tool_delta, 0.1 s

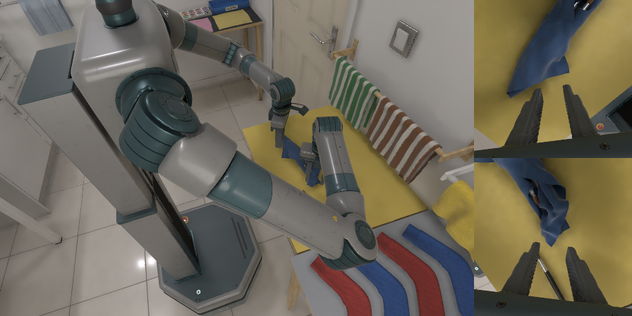R 210 818 548, 0 100 0, 95 0 -31, 42. L 101 815 745, 0 100 0, -33 0 -94, 33. Base. Camera 1641, -7 77 63, 100 9 0

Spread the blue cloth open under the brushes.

R499501501500500503510 L506506504500500494500 B500500500
